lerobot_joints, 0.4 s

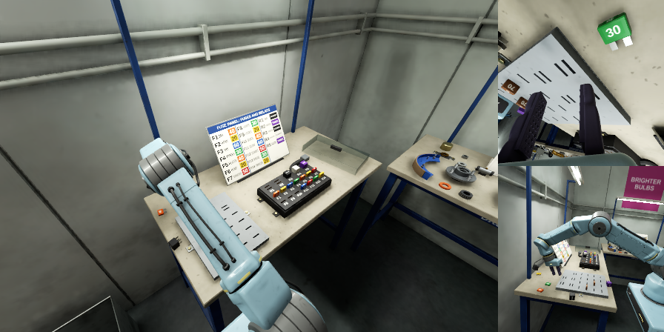R joints -8 61 -21 65 -14 95 73, 647 -25 74, -37 -3 -93, 86 -40 -33, 38. Torso joints 575. Base. Head -38 38. Camera 7 131 712, 61 -49 -62, -62 -78 0
{"j1.pos": -8.2, "j2.pos": 60.5, "j3.pos": -21.0, "j4.pos": 64.6, "j5.pos": -14.0, "j6.pos": 94.7, "j7.pos": 73.1, "grip.pos": 53, "t1.pos": 575.1, "forward.pos": 0.0, "left.pos": 0.0, "turn_left.pos": 0.0, "pan.pos": -38.4, "tilt.pos": 38.4}

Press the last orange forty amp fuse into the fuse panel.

{"j1.pos": -22.8, "j2.pos": 69.3, "j3.pos": -28.8, "j4.pos": 52.6, "j5.pos": -23.7, "j6.pos": 88.9, "j7.pos": 84.5, "grip.pos": 53, "t1.pos": 575.2, "forward.pos": 0.0, "left.pos": 0.0, "turn_left.pos": 0.0, "pan.pos": -38.4, "tilt.pos": 38.4}
